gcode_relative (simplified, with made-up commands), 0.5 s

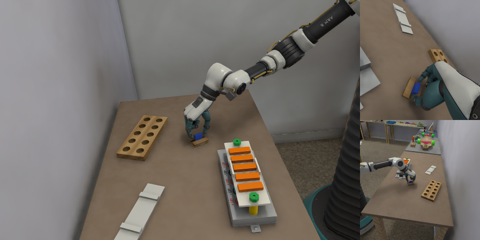R 480 -570 40, 0 -1 -100, 89 -45 0, 24, tips 15 20 124, 15 74 125, 6 43 74, -10 41 66, -22 39 60. Base. Camera 1154 -41 667, -62 -56 -55, -62 78 -10

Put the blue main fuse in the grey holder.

G91 G1 X0.0 Y0.6 Z-1.2 A0.0 B0.0 C0.0 S13.5
M100 (thumb) 0.3 7.7 0.0
M100 (index) 0.3 -8.1 0.1
